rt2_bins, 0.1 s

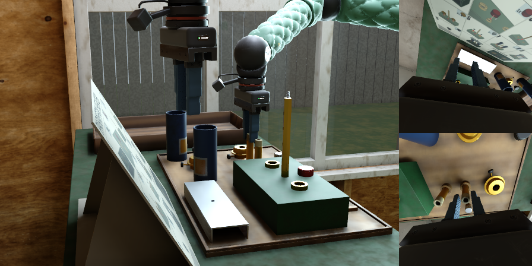R 791 71 91, 0 0 -100, 51 -86 0, 26. L 852 511 252, 0 0 -100, 61 -79 0, 29. Camera 690 1215 388, 19 -95 -24, -98 -20 -1

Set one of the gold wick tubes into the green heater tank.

0 128 128 128 128 128 128 229 128 128 128 128 128 128 187
